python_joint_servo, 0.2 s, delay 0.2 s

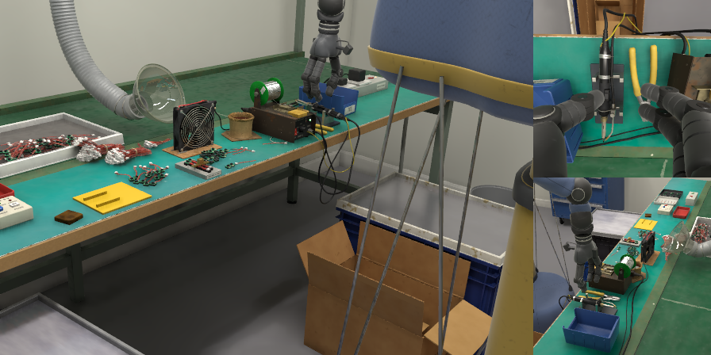R joints 91 54 -122 83 -57 2 30, 790 -540 110, 4 -1 -100, 0 100 -1, 47, tips 0 -36 177, 15 34 178, -15 34 178. Torso joints 847. Camera -361 927 574, 63 -68 -37, -72 -69 4
arm.servo_j([1.593, 0.938, -2.134, 1.456, -0.998, 0.039, 0.532])
arm.gripper.move(0.047)
arm.move_thumb(0.000, -0.036, 0.177)
arm.move_index(0.015, 0.034, 0.178)
arm.move_middle(-0.015, 0.034, 0.178)
torso.move(0.847)

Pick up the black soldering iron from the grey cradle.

arm.servo_j([1.538, 0.991, -2.127, 1.458, -0.823, -0.057, 0.487])
arm.move_index(0.015, 0.033, 0.178)
torso.move(0.851)
